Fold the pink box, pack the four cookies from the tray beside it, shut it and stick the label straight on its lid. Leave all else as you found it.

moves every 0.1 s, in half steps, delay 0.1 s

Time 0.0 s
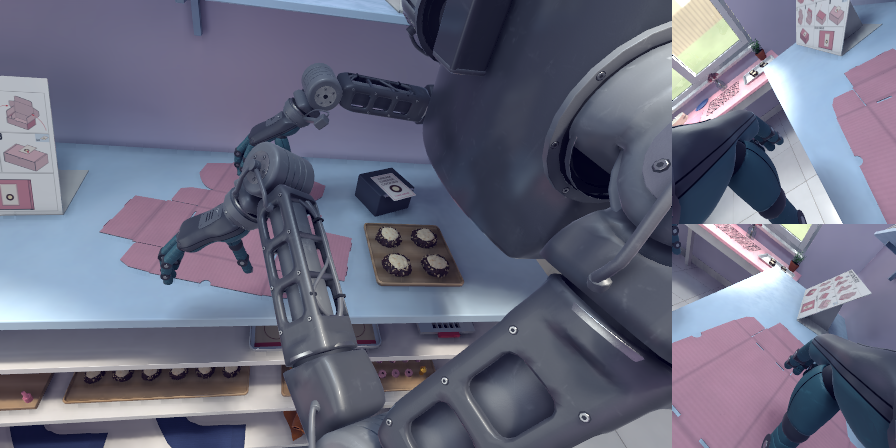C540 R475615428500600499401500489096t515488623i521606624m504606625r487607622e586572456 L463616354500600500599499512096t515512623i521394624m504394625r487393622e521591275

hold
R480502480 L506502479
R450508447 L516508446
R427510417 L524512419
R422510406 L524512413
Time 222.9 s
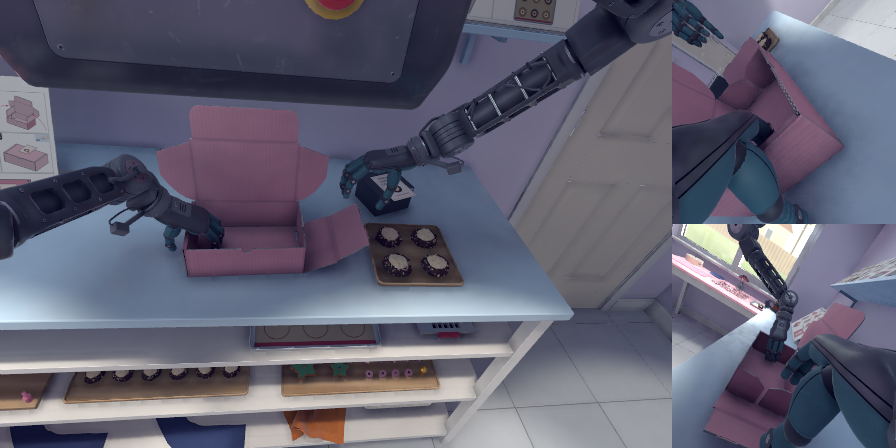C540 R531616412467594488406466490066t515505625i521585625m504586626r488586621e612506399 L439649398491597521402496479071t515496625i521410625m504411625r487410622e405564307

R547526518516492504500t500501500i500498500m500499500r500496500e505518481
R550530515516496502500t501511499i500492499m500496499r500494500e504516482
R550534515517498500500t500503500i500495500m500495500e503512486
R549534516517500500500t500503500 Li500500501
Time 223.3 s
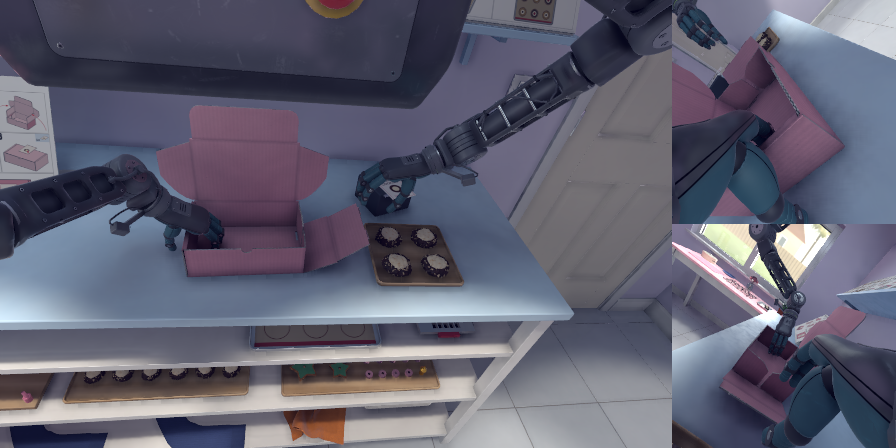C540 R540622416465594497408465483051t515513624i521578625m504581625r488580621e613508395 L439649398491597521402496479071t515496625i521410625m504411625r487410622e405564307

R534522511513500500500t500504500i500498501m500499500
Rt501517498i499491499m500497499
Rt500502500i500499500m500498500
Ri500503500m500499500
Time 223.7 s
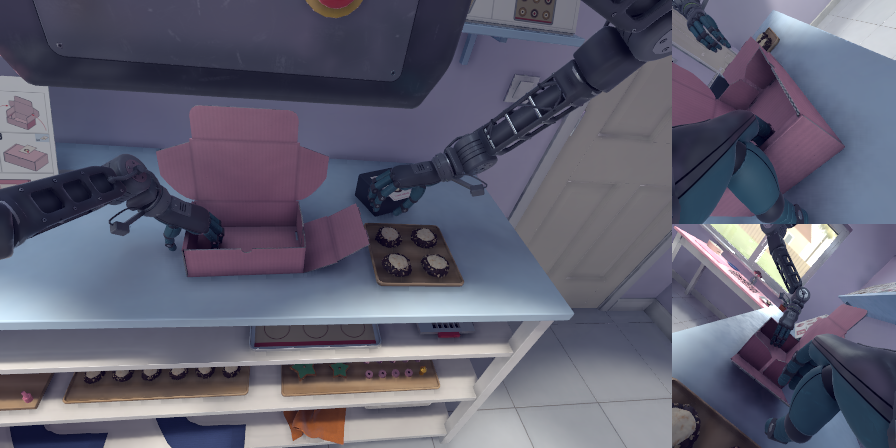C540 R544624417465594502408466481037t516523624i521572625m504577625r488579621e613509394 L439649398492597521402496479071t515496625i521410626m504411625r487410622e405564307

R500500500
R498514499t500497500m500501500
R493542495499500502500
R488566493499500504500
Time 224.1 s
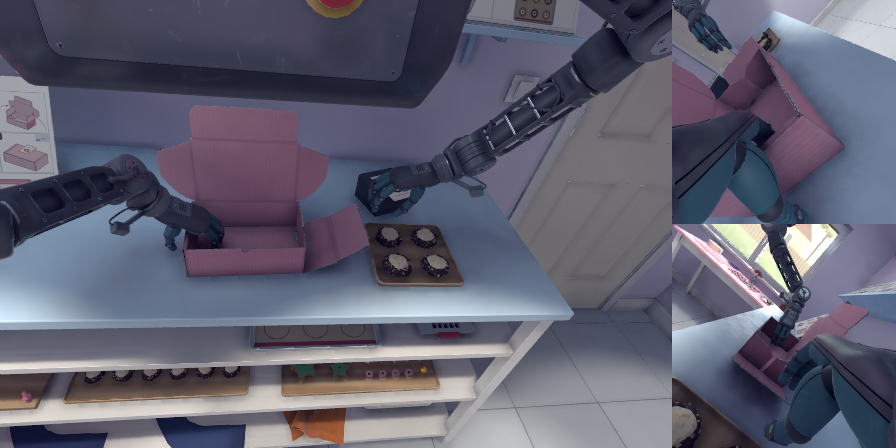C540 R544628417464593502408466481048t515515625i521578625m504578625r488579621e612512396 L439649398492597521402496479071t515496625i521411626m504411625r487410622e405564307

R482570491499500508500
R476550491497498518500t500499500i500501500m500501500r500501500
R464518493494498532500
R452490492494496538500t500498500i500504500m500504501r499502500 L498506499
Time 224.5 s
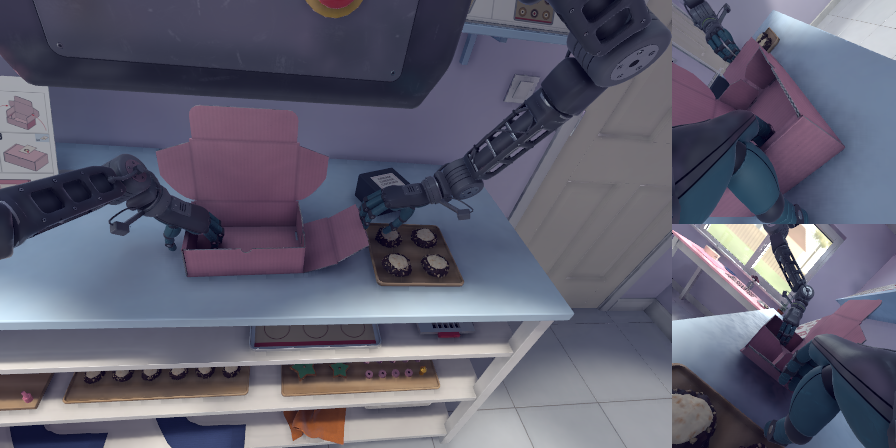C540 R539637416453588500413454481047t515515624i521577625m504577625r488579621e605524400 L439649398492597521402496479070t515496625i521412626m504411625r487410622e405564307

R443476491494496534500i500505500m500505501r499503500
R446470490496498522500t500497500i500507500m500507501r499504501
R450464492498500510500i500503500m500507501 Li501498500
R452462492t500497500i500502500m500505500r500502500e509480505
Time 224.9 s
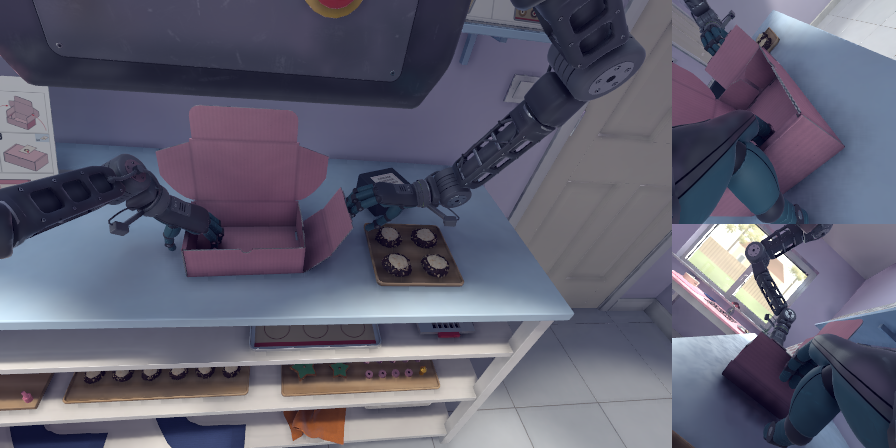C540 R528631414438579497423439482056t515512624i521583625m504583626r487583622e603527400 L438649398492597521402496479071t515496625i521410626m504411625r487410622e405564307

R448464491501500498500m500504500
R444472490t500498500i500501500r501501500
R442476489499500497500 Li500499500
R441482491501500498500 Li500499499
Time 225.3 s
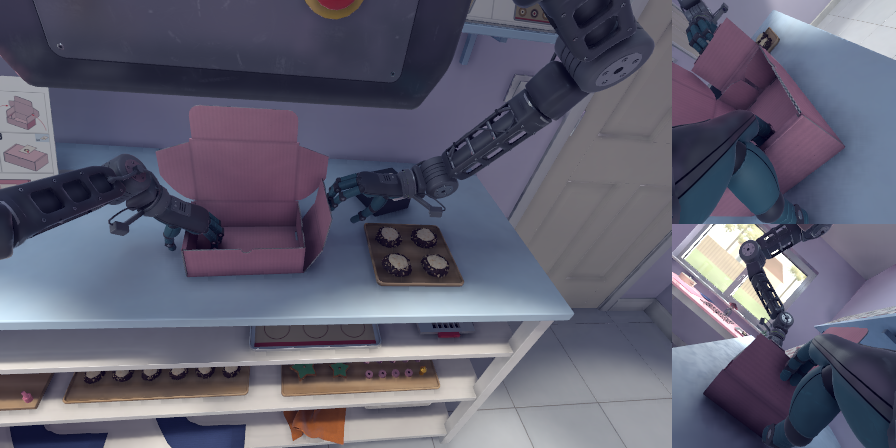C540 R517625412439579497422440482060t515510625i521584625m504586626r488584622e604525401 L438649398492597521402496479071t515496625i521410626m504411625r487410622e405564307

R440486490501500496500
R438494489501500496500
R438500489500500496500m500500499 Li501499500
R440510490500500496500
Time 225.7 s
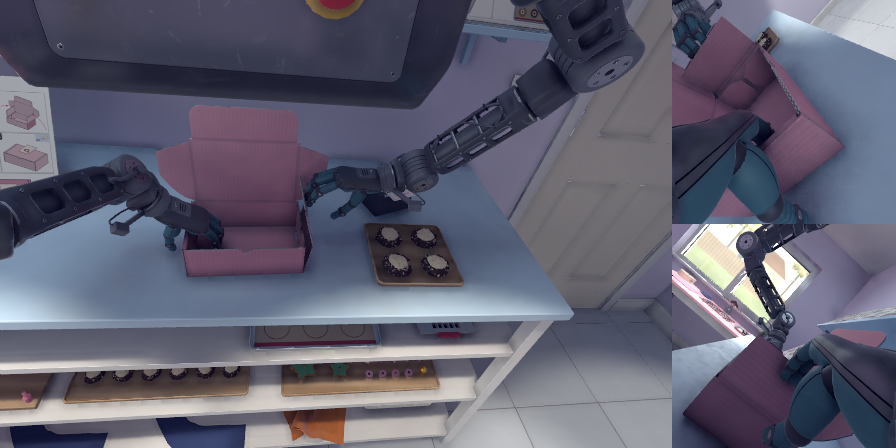C540 R505624410442581497421442481060t515510625i521584625m504586625r488584622e601527403 L438649398491597521402496479071t515496625i521410625m504411625r487410622e405564307

R442520489502500494500m500499500
R448528491502500494500m500499500 Li501499501
R454532491501502492500
R466526494i500503501m500499500
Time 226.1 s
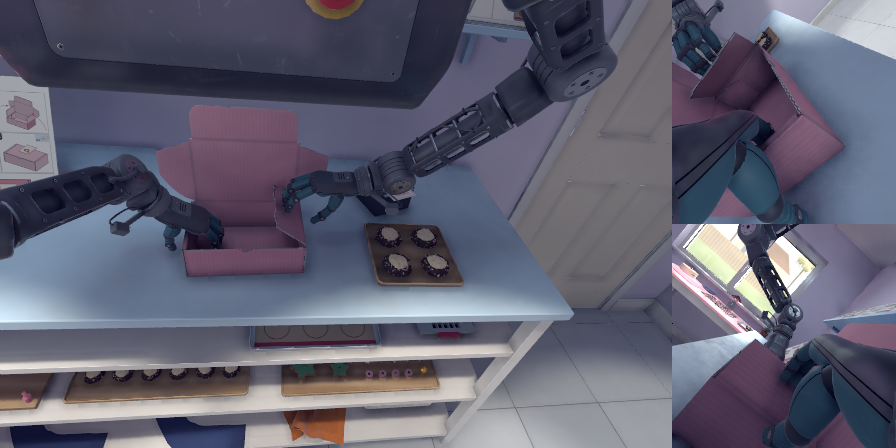C540 R494628408445583498418446481059t515510625i521582625m504585625r488584622e596533406 L439649398491597521402496479071t515496625i521411625m504411625r487410622e405564307

R482516496
R496506499501500498500
R500502500i500501500
Ri500503500r500498500
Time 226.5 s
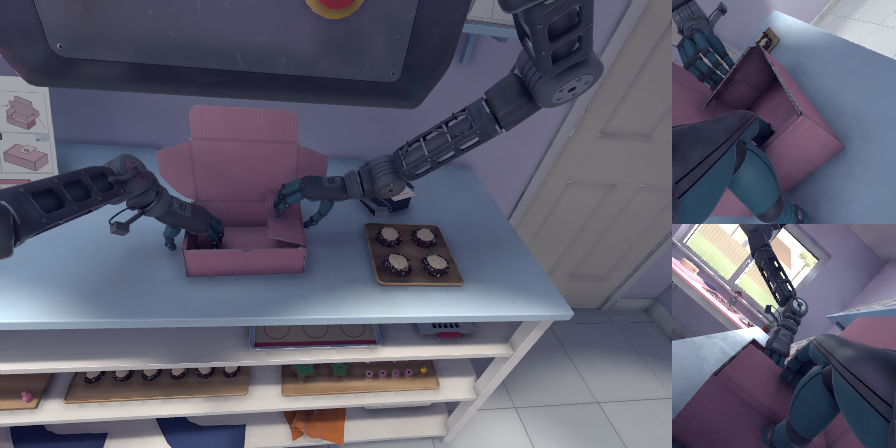C540 R492630408446584498417447481060t515509624i521585626m504584625r488584622e594534406 L439649398492597521402496479071t515496625i521411625m504411625r487410622e405564307

Rt500505500i500499500m500499500r500496500 Li500499500
R498506499501500498500t501508500i500497500m500498500
R495512496502500494500
R493520495504502484500m500498500 Li500498500
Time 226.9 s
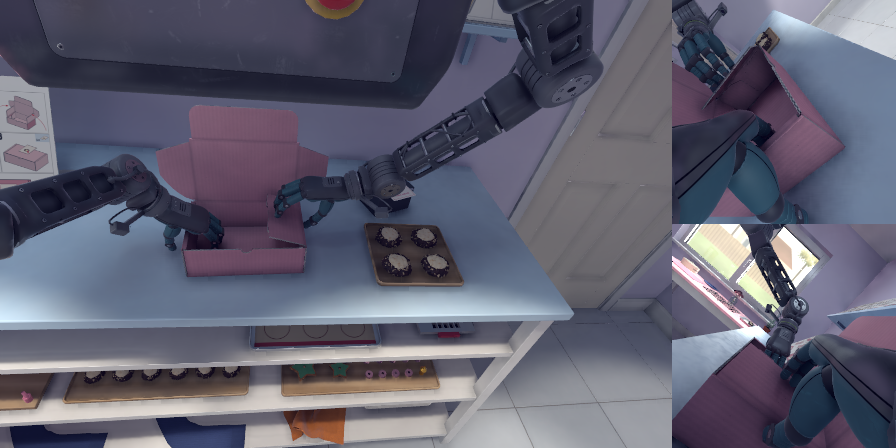C540 R492631408448585499416448481057t515512624i521586626m504583625r488581622e594535406 L439649398492597521402496479071t515496625i521411625m504411625r487410622e405564307

R491526495503502475500
R491530495504502474500
R493532495505502476500
R495532496504502478500
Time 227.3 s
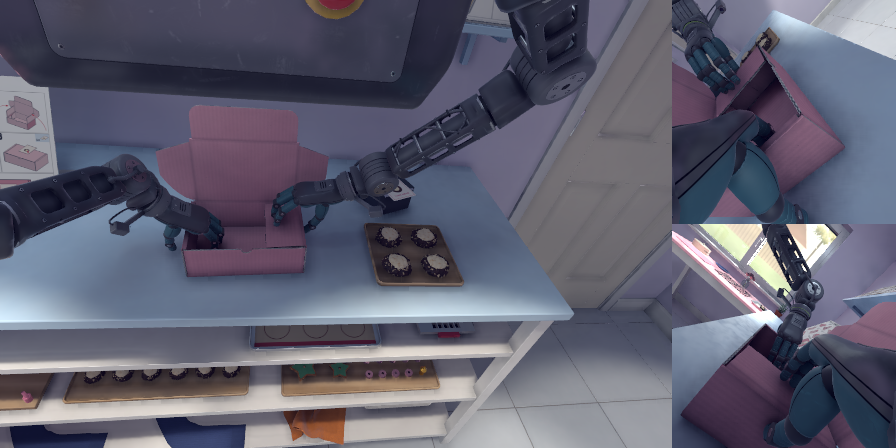C540 R492637407462593502409463481055t515513624i521583626m504582625r488581622e592535409 L439649398492597521402496479071t515496625i521411625m504411625r487410622e405564307

R497532497502502477500t501503500
R499522497502502484500t500501500i500501500m500501500
Rt500499500
Ri500502500
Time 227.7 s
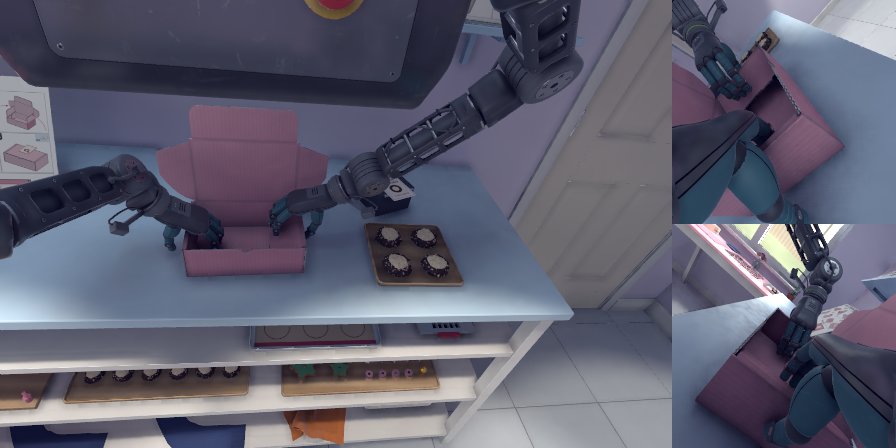C540 R492641407473596504405474482055t515514625i521584626m504583625r488581622e589535411 L438649398491597521402496479071t515496625i521410625m504411625r487410622e405564307

Rt500498500m500501500
hold
R500502500t501500500
R500508500501500492500t501505500i500497500m500498500r500499500
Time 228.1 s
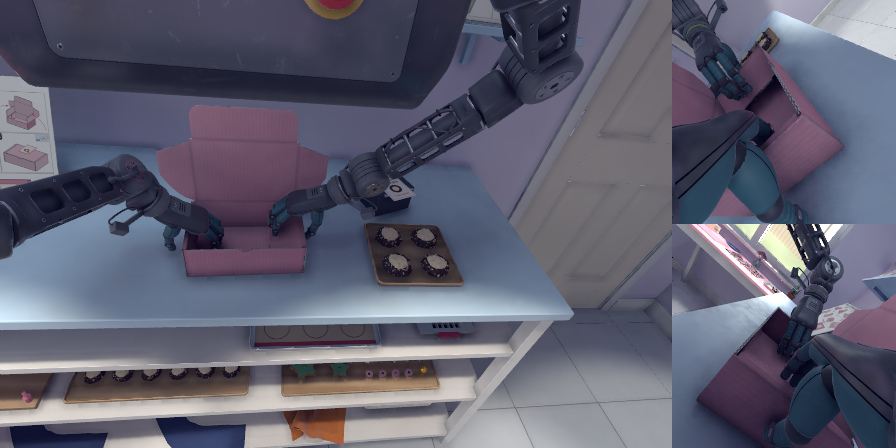C540 R492641407473596504405474482057t515512625i521585626m504584625r488581622e589536411 L438649398491597521402496479071t515496625i521410625m504411625r487410622e405564307

R500518500502502484500
R500522500501502479500t500506499i500495499m500497500r500498500
R500524500499502480500t500506499i500495499m500497500r500497500
R499524502499502480500m500496500r500496500 Li501498501
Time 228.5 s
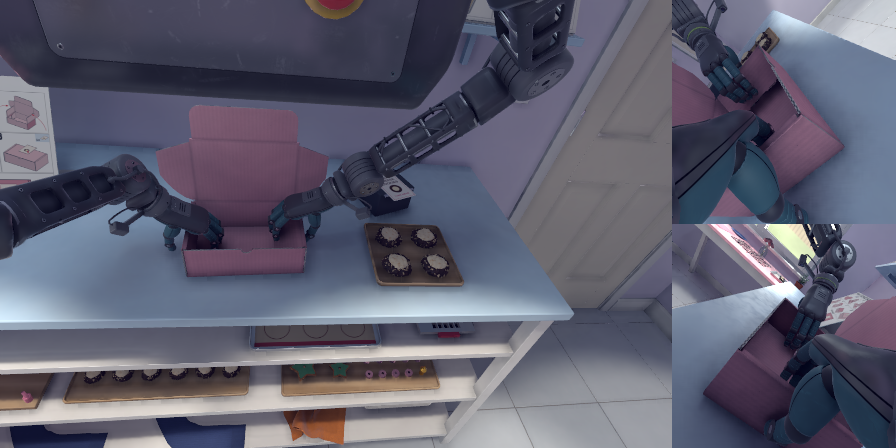C540 R492645407484599504403485483049t515517624i521581625m504581625r488579622e585535415 L438649398491597521402496479071t515496625i521410625m504411625r487410622e405564307

R500522500498500482500t500505500i500497500m500496500r500496500
R500520500498500482500t500506500i500496501m500496500 Li501498500
R502518501498500482500t500508499i500496500r500498499
R502514501499500487500t501509499i500495500m500496500r500498499
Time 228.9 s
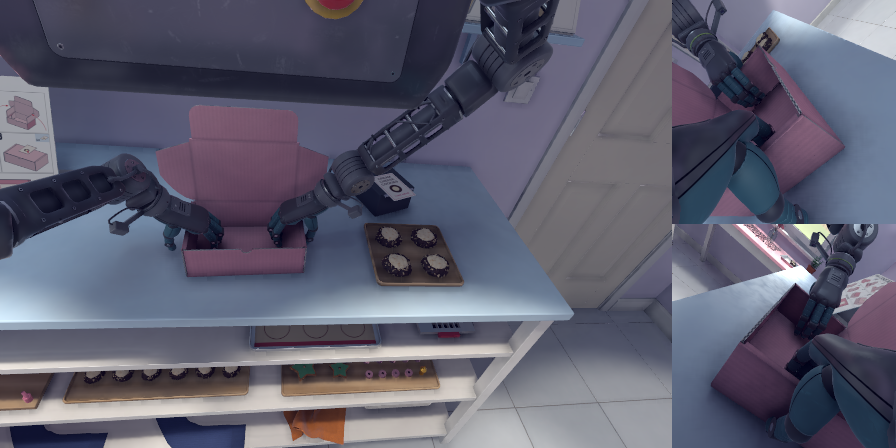C540 R493649407497600504402497483042t515520624i521577625m504577625r488575622e578534421 L438649398492597521402496479071t515496625i521410626m504411625r487410622e405564307

R502506501t501510498i500494499m500495499
R504502500t501511498m500495499
R503500499t501511498i500494499m500495499r500499500
R503498499501500503500t501511498i500494499m500495499
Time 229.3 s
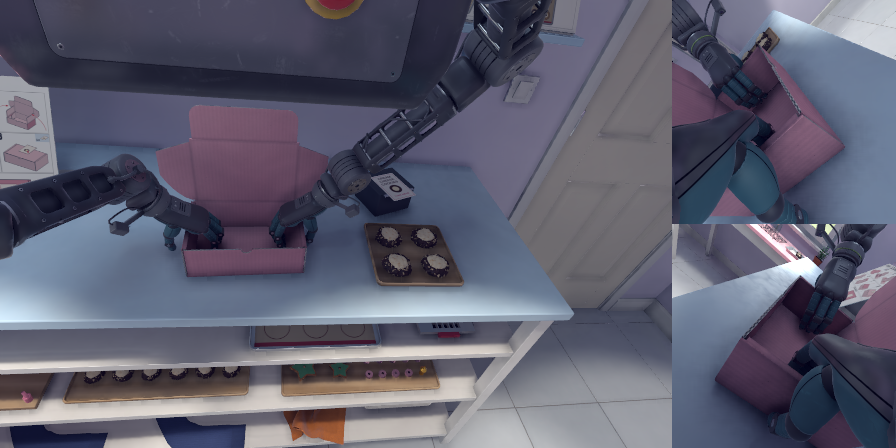C540 R494650407500600503401500483033t515525623i521573625m504573624r488574621e576534422 L438649398492597521402496479071t515496625i521410626m504411625r487410622e405564307

R503498499502500505500t501512498i500493500m500495500
R504498500504500506500t501513497i500494499m500495499r500499500
R504498500504500506500t501515496i500493499m500495499r500498500
R504498500506500507500t501515496i500491498m500493498
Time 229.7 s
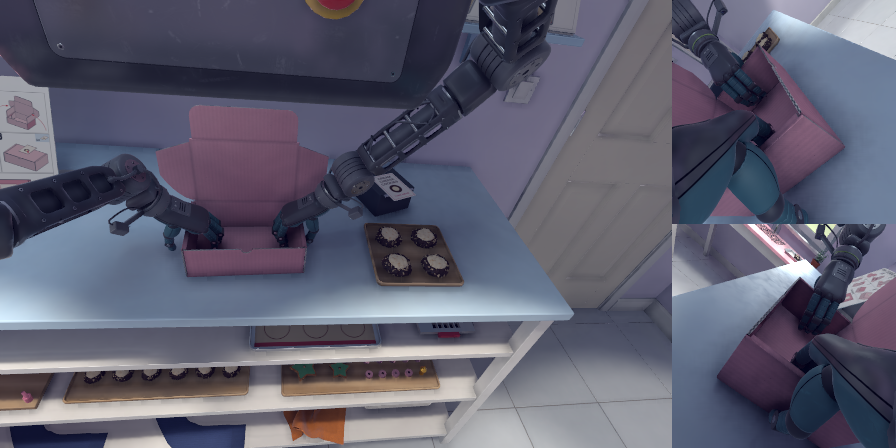C540 R495650407496600506402497483027t515528623i521570625m504570625r488572621e580535419 L438649398492597521402496479071t515496625i521410626m504411625r487410622e405564307

R507498498508500507500t502516495r500498500
R507496498508500507500t502516495i500490498m500493498r500498500
R509498499509500505500t502518495i500489498m500493498
R508498501511500506500m501492498r500498500
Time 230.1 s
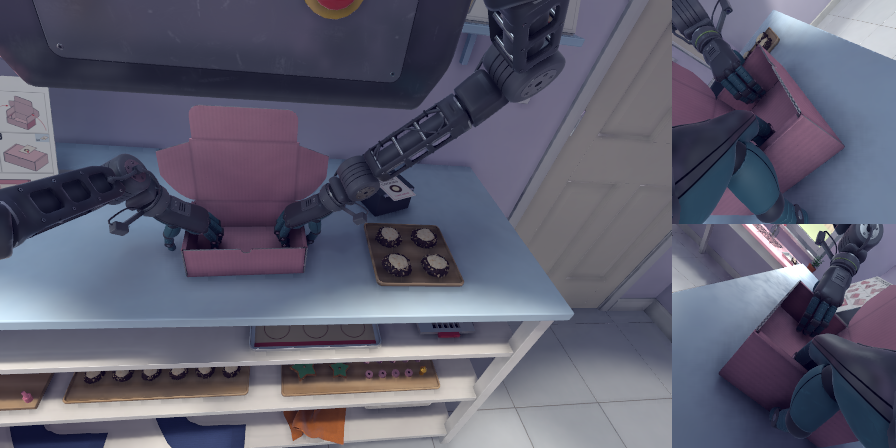C540 R495649407492599511402494482024t516530623i521570625m504569625r488570621e585537413 L438649398492597521402496479071t515496625i521409625m504411625r487410622e405564307

R509498499512500507500t502519494i499487496m501491497r500498500
R507496498514500508500t502520493i499485496m501489497r500498500
R507496498514500508500t502521493i499484496r500497500 Li500501500
R503498497514500508500t502521493m500489497 Li500502500
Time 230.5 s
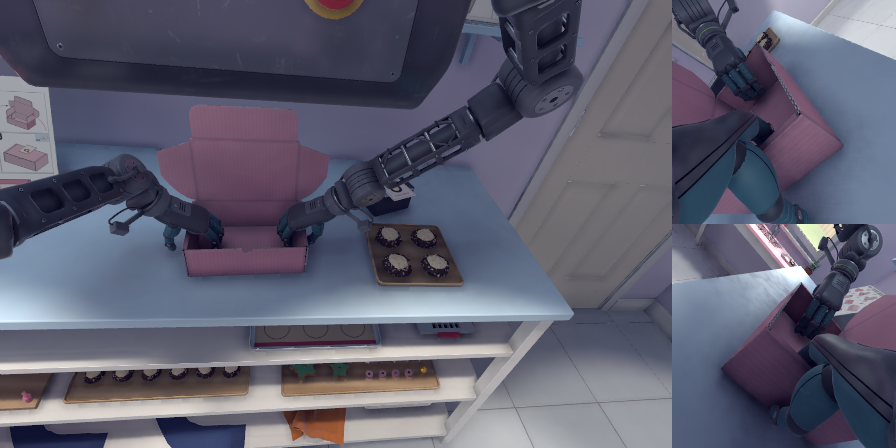C540 R496649407487597520402490482018t516534623i521567625m505566625r488567621e590541404 L439649398492597521402496479072t515496625i521408625m504411625r487410622e405564307

R503498497514500508500t502521492i499485496m500490497r500497500
R501496496514500508500t502522491i500486495m500490496r500497499 Li500502500
R501496498514500509500t502523490i500486495m500490496r500497499
R497496497515500512500t503523490i500486495r500497499
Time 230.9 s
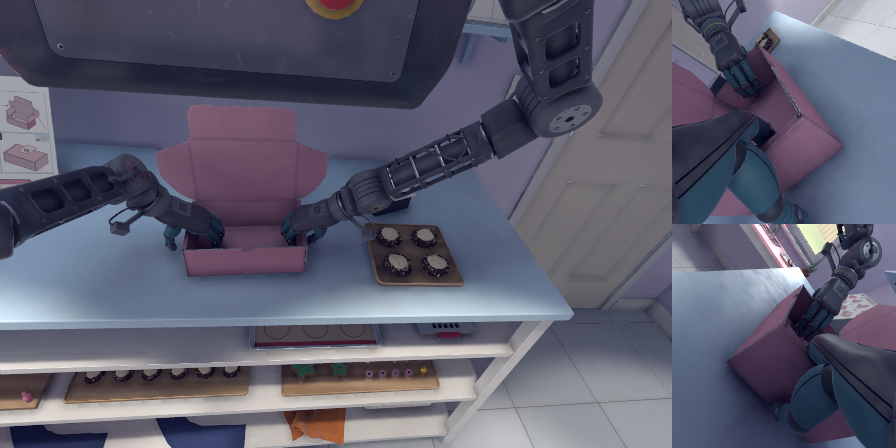C540 R497648407482594529403487481006t516539621i521560623m504561623r488564620e594544393 L439649398492597521402497479071t515496625i521411625m504411625r487410622e405564307

R498498495515500512500t503522490m500492497 Li501501500
R498498493514502509500t503522490i499488496m500492497 Li501500500
R500498496514502508500t503524489m500491496r500499500
R501496498514500508500t502526488i499486495m500490496
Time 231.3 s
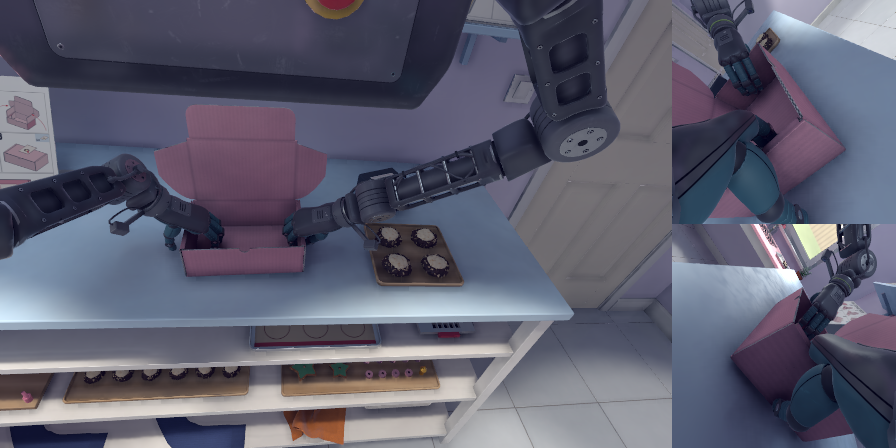C540 R497648407477590537403483481004t516540622i521558623m504559624r488562620e596548381 L439649398492597521402497479071t515496625i521411625m504411625r487410622e405564307

R501496498515500506500t503527486i499485494m501489495r500498500
R498496499515500499500t503528486i499484494m501488495 Li501500501
R499498497516500491500t503530485i499483493m501487494r500497499 Li501499501
R496496500516500487500r500497499
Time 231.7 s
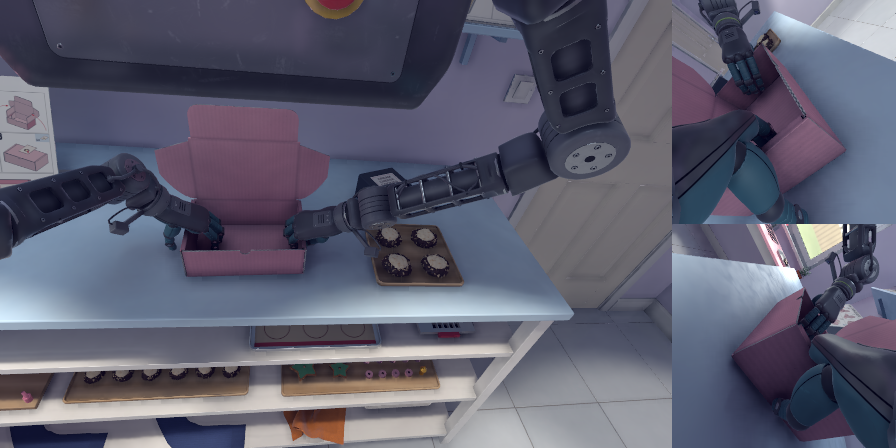C540 R497648407478587544403486479003t517540622i522559624m504559625r488561620e596549375 L439649398492597521402497479071t515496625i521411625m504411625r487410622e405564307

R496496500516500487500t502530484i498481492m500486493 Li501499501
R496498500514500490500
hold
hold
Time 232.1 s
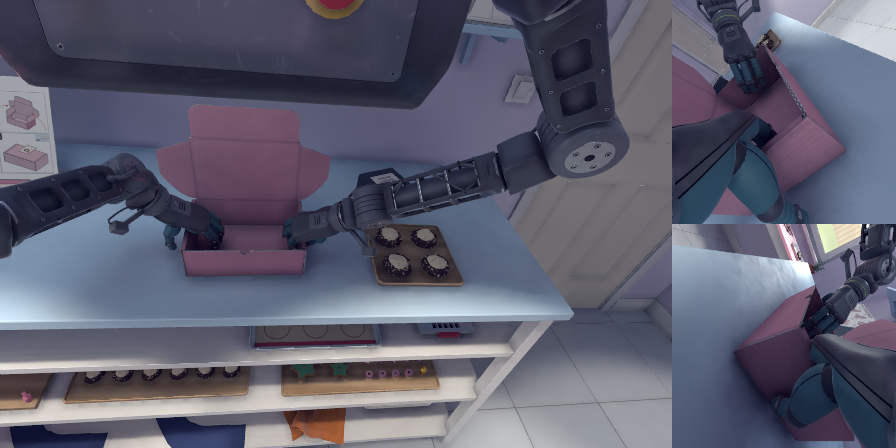C540 R497648407483586548403493478003t519540623i524559625m503558625r488560620e596549376 L439649398493597521402497479071t515496625i521411626m504411625r487410622e405564307

Rt499531483i496480491m502486493r500498500 Li501499500
hold
hold
Ri502482492r500498499
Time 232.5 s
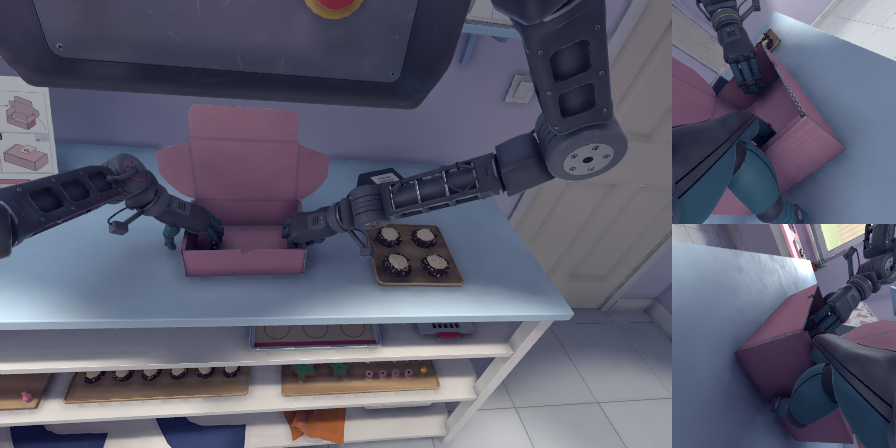C540 R497648407485586549402495479003t518540623i517558624m504558625r488559620e596550375 L438649398492597521402497479071t515496625i521410625m504411625r487410622e405564307

R499494502
R499492502
hold
R499496502t498532483
hold
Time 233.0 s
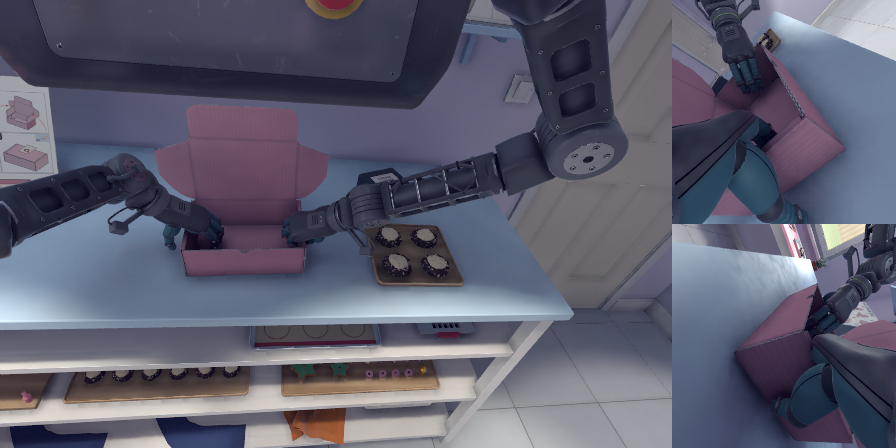C540 R496647407485586549402495479003t518539623i518558624m504558625r488559620e596550375 L438649398492597521402497479071t515496625i521410625m504411625r487410622e405564307

hold
R499492497517500506500t497529485i502484493m501488493
R498490495529502509500t495524489i502487495m500489494r500499500
R500496487529500509500t494520491i502490496m500490495
R500500494523500507500t493518492i500493497m500492496
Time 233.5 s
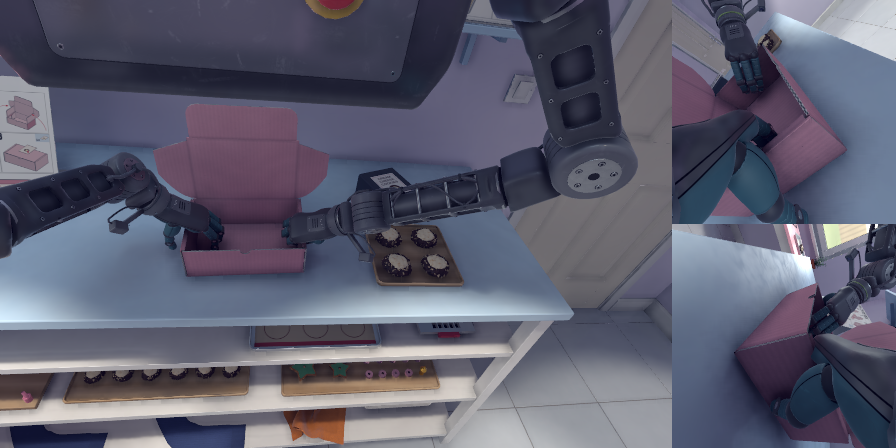C540 R496647407483579559402494480004t518538624i521557624m504557624r488559620e594553361 L439648398493597521402498479071t515496625i521411625m504411625r487410622e405564307

R499506497t493517493i500495498m501493496r500500501 Li501498500
R498510495509500504500t496515494m500494497
Ri500496499
Rt497511496i500497499m500496498
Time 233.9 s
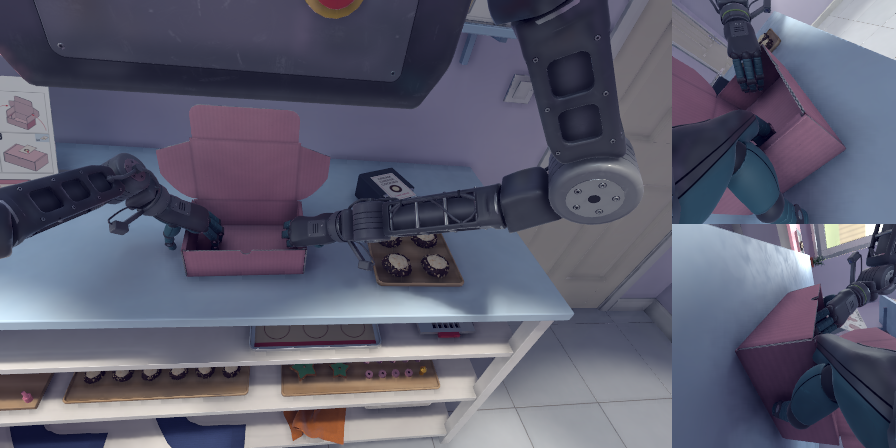C540 R496647407483576562402494481005t514537624i521557624m504557624r488559621e592554354 L439649398492597521402497479071t515496625i521410625m504411625r487410622e405564307

R498508495t499504499i500499500m501498499
R498508495t500499500i500501500m501501500r500501500
Rt500499500m500501500 Li500500501
Rr500500499
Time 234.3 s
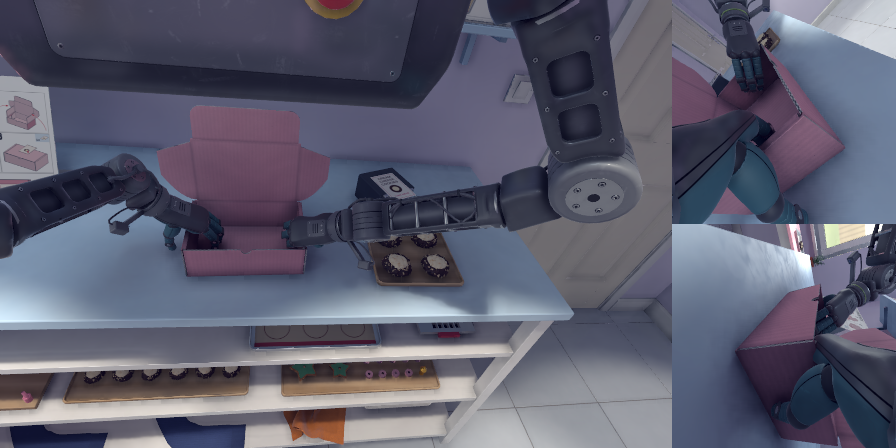C540 R496647407482576562402494480008t515535624i521558624m505558625r488559621e592554355 L438649398492597521402496479071t515496625i521409625m504411625r487410622e405564307

R498510493t500499500i500502500m500502500r500501500
Rt499499499i500502500m500502500r500502500
Ri500501500
Ri500499500r500501500
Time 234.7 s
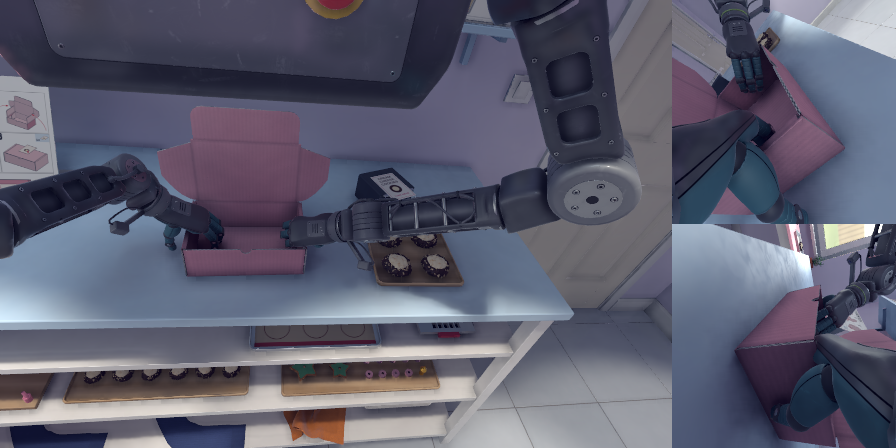C540 R496647408482576562402493480012t515533624i521560624m505560625r488561621e591554354 L439649398492597521402496479071t515496625i521410626m504411625r487410622e405564307

Ri500498500
R499514491 Li500501500
R499516491t500501500 Li500501499
R499516491
R500516494
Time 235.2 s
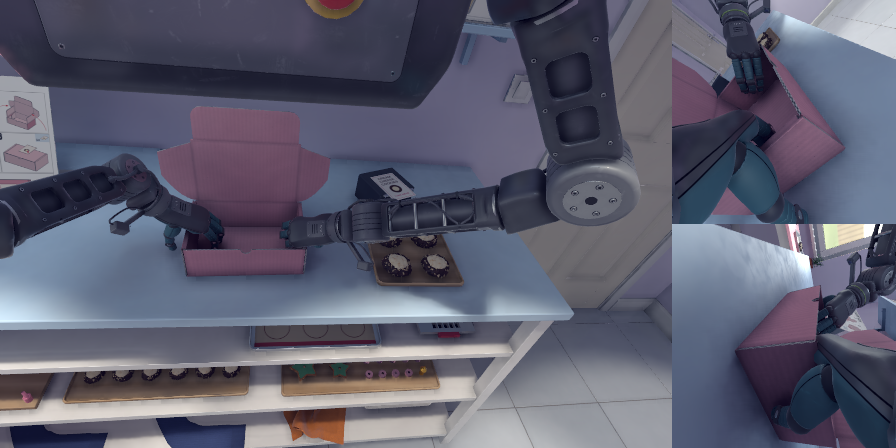C540 R495647407482576562402493480012t514532624i521558624m504560625r488561621e591555354 L439649398492597521402496479071t515496625i521410625m504411625r487410622e405564307

hold
Rt501502500 Li499501500
R500514494
hold
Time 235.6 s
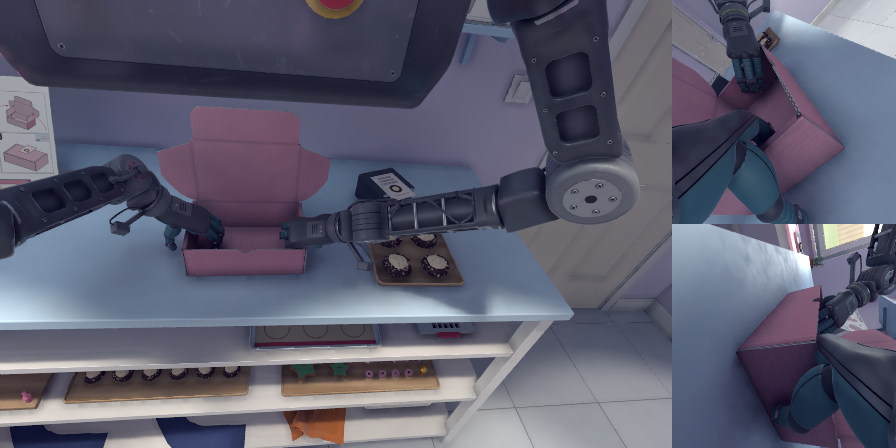C540 R496648407482577562402493480012t514533624i521558624m504560625r488561621e591554355 L439649398492597521402496479071t515496625i521410625m504411625r487410622e405564307

R500508496t501494499i500508500m500507500r500506500 Li500501501
R499498497t502492500i500509501r500507501
R498494499t501492500m500506501 L498490499502502501500t500499500i500504501m500501500r500502500
Rt500496501i500504501 L498464499503504499500t500490500i500509500m500503500
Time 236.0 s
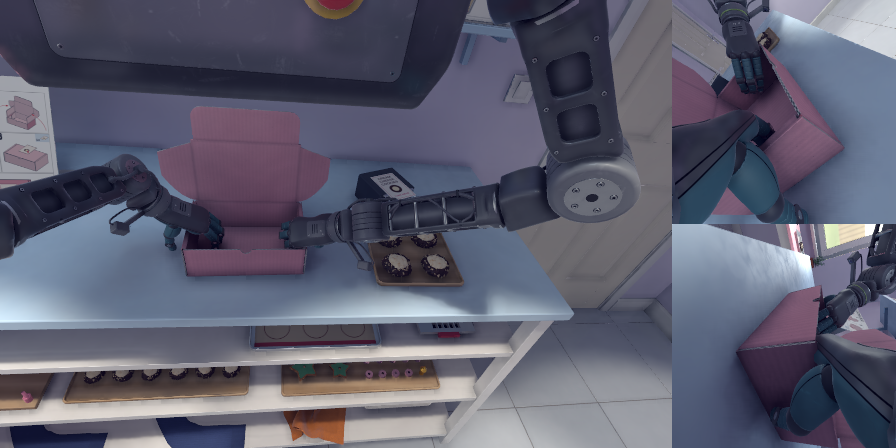C540 R496647407482576562402494480024t515527624i521565625m504566625r488567621e592554354 L439649398492597521402496479071t515496625i521409625m504411625r487410622e405564307

R495484496504500501500t500496500i500504500m500504500r500504500 L497438503505508498500t501479499i500514499m500506499r500503500
R498460489496500500500t500498500i500504500 L497428503506508496500t502466495i500520498m500511499
R500440487487500500500t500496500i500506500m500506500r500506500 L501432498505508493500t500502499i500499500m500501500r500504500
R504434482484500498500r500504500 L500442489503506493500i500492501m500500501
